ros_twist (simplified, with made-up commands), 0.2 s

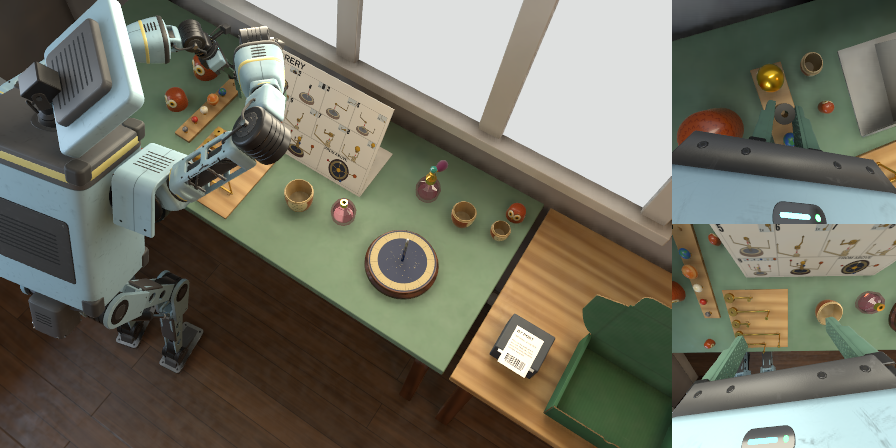R 447 -339 301, -1 0 -100, 0 -100 0, 110. L 671 -106 87, 33 -31 -89, -69 -73 0, 25. Base. Camera -499 -906 1635, 44 16 -88, 37 -93 2

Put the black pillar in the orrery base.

right_twist: {linear: {x: 0.000, y: 0.000, z: 0.000}, angular: {x: 0.00, y: 0.00, z: 0.00}}
right_gripper: {position: 0.110}
left_twist: {linear: {x: -0.018, y: 0.007, z: 0.100}, angular: {x: 0.00, y: 0.01, z: 0.04}}
left_gripper: {position: 0.000}
cmd_vel: {linear: {x: 0.000, y: 0.000}, angular: {z: 0.00}}
